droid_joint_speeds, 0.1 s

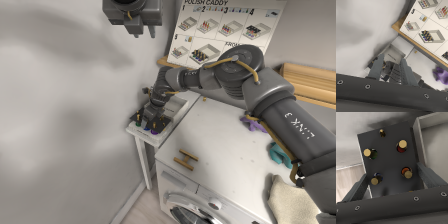R joints 103 -6 -126 65 -38 18 -62, 654 59 56, 21 30 -93, 82 -58 0, 104. L joints 148 8 -105 100 -71 4 -2, 565 38 469, 78 -8 -63, -11 -99 -1, 35. Torso joints 704. Base. Head -3 41. Camera 134 -4 558, 75 -4 -66, -5 -100 0

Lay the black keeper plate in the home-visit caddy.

[-0.03, 0.02, 0.09, -0.01, -0.09, -0.04, -0.07, 0.11, 0.00, 0.01, 0.00, 0.02, 0.00, 0.00, 0.01, 0.68, 0.002, 0.000, 0.000, 0.00, 0.00, 0.00]
